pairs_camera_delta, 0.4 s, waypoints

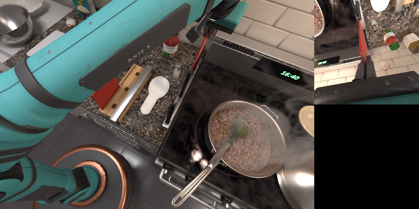R 152 -214 421, 17 -1 98, -89 -43 15, 3. Camera 1512, 5 -43 -90

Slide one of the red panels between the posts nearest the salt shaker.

position x=-3 y=+26 z=+54 rotation rx=+0.0 ry=+0.0 rz=+0.1 grip=-3
